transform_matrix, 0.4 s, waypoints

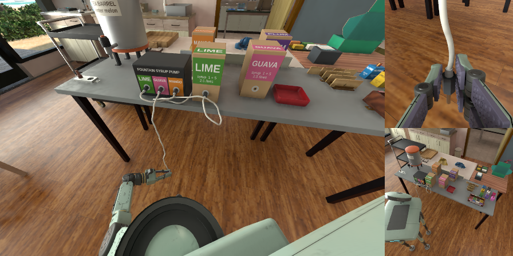R 637 12 273, 4 -95 -32, -100 -4 -1, 16. Base. Camera 231 -26 1137, 64 -22 -74, -32 -95 0
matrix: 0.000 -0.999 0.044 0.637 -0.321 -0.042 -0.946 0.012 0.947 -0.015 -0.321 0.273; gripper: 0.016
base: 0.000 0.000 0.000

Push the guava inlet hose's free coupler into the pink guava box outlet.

matrix: 0.016 -0.999 0.027 0.626 -0.676 -0.031 -0.736 0.104 0.737 -0.007 -0.676 0.390; gripper: 0.000
